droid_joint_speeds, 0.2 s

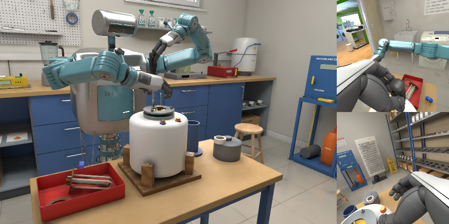R joints 98 15 -70 43 132 -75 -1, 596 -4 1091, -58 58 -57, 71 71 0, 46, tips 15 16 124, 21 77 126, 4 77 125. L joints 120 46 -74 101 125 -69 31, 431 71 1202, -38 -40 -84, -72 69 0, 25, tips 17 -27 124, 22 -68 125, 3 -65 125. Torso joints 245. Base. Camera 1330 -410 1243, -82 51 -26, 52 85 3

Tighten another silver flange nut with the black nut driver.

[0.00, -0.01, 0.00, -0.02, 0.00, -0.01, -0.01, 0.52, 0.000, 0.000, 0.000, 0.000, 0.000, 0.000, 0.000, 0.000, 0.000, -0.17, -0.20, 0.14, -0.34, 0.25, -0.29, -0.62, 0.90, 0.000, 0.000, 0.000, 0.000, 0.000, 0.000, 0.000, 0.000, 0.000, 0.000, 0.000, 0.000, 0.00]
